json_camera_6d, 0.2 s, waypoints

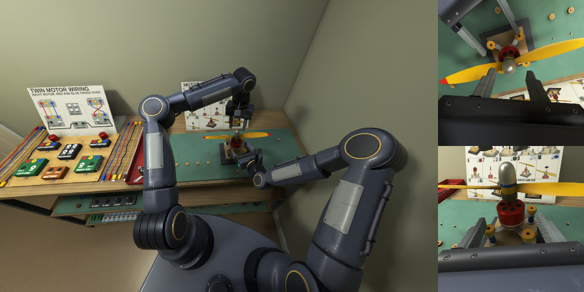R 108 11 738, -32 -56 77, 94 -26 20, 85. L 86 -91 688, 0 62 78, -95 -24 19, 51. Base. Head 20 52. Camera 717, 0 -62 -79
{"right": {"position": [0.108, 0.011, 0.738], "rotation": [-0.085, -0.789, -0.608, 0.945, -0.258, 0.203], "gripper": 0.085}, "left": {"position": [0.086, -0.091, 0.688], "rotation": [-0.310, 0.746, -0.590, -0.951, -0.244, 0.192], "gripper": 0.051}, "base": [0.000, 0.000, 0.000], "head": [0.352, 0.901]}

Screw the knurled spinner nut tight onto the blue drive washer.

{"right": {"position": [0.115, 0.025, 0.719], "rotation": [-0.085, -0.788, -0.610, 0.944, -0.259, 0.203], "gripper": 0.085}, "left": {"position": [0.074, -0.098, 0.672], "rotation": [0.066, 0.787, -0.613, -0.998, 0.052, -0.041], "gripper": 0.060}, "base": [0.000, 0.000, -0.001], "head": [0.336, 0.898]}
